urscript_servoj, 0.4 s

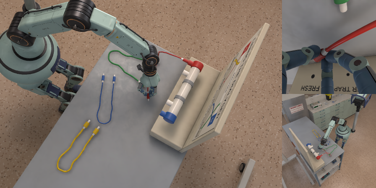R joints 4 36 85 -30 43 3, 587 -132 61, 15 -36 -92, 96 26 6, 6, tips 0 -23 145, 3 1 145, -7 0 147. Torso joints 256. Base. Camera 518 -580 1393, 2 31 -95, 98 16 7
servoj([0.0718, 0.6346, 1.4901, -0.5295, 0.7436, 0.0485])
rq_move(245)
set_thumb([0.000, -0.023, 0.145])
set_index([0.003, 0.001, 0.145])
set_middle([-0.007, 0.000, 0.147])
set_torso([0.256])
set_base([0.000, 0.000, 0.0000])

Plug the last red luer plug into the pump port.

servoj([0.0342, 0.5918, 1.5823, -0.5313, 0.5226, -0.3281])
rq_move(205)
set_thumb([0.000, 0.002, 0.132])
set_index([-0.029, -0.016, 0.115])
set_middle([0.028, -0.016, 0.115])
set_base([0.000, 0.000, -0.0002])
